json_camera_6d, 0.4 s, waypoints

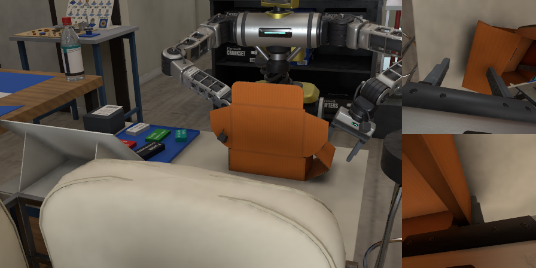R 134 52 1471, 18 71 68, -93 -10 36, 9. L 404 48 1311, -35 79 50, -86 -49 16, 76. Base. Camera 640, -4 -92 -38
{"right": {"position": [0.134, 0.052, 1.471], "rotation": [-0.323, 0.695, -0.642, -0.929, -0.103, 0.356], "gripper": 0.009}, "left": {"position": [0.404, 0.048, 1.311], "rotation": [-0.371, 0.367, -0.853, -0.858, -0.486, 0.165], "gripper": 0.076}, "base": [0.000, 0.000, 0.000]}

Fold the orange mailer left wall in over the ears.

{"right": {"position": [0.135, 0.058, 1.475], "rotation": [-0.320, 0.703, -0.635, -0.928, -0.099, 0.358], "gripper": 0.007}, "left": {"position": [0.352, 0.038, 1.328], "rotation": [-0.370, 0.372, -0.851, -0.866, -0.471, 0.171], "gripper": 0.058}, "base": [0.000, 0.000, 0.000]}
